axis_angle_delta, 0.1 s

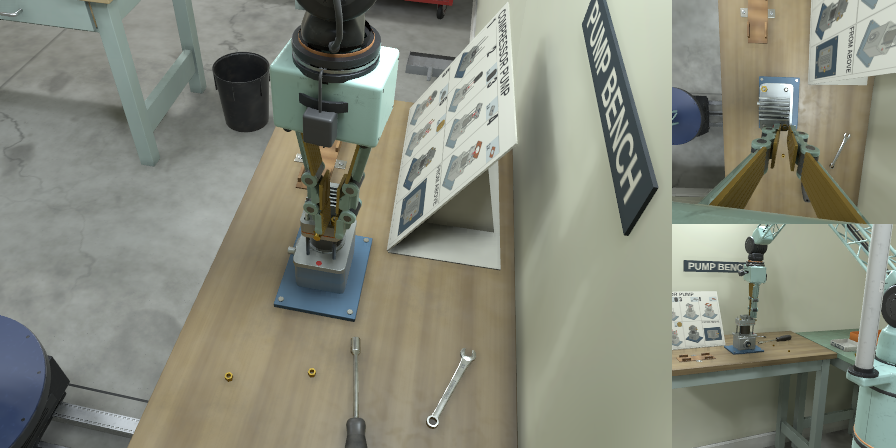R 930 124 187, 0 0 -100, 99 -11 0, 15. Base. Camera 1027 -374 725, -12 67 -74, 98 20 2

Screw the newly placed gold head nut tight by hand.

position: 0.4 0.1 0.0; rotation: 0.00 0.00 1.00 20.0; gripper: 2.4
base: 0.0 0.0 0.0
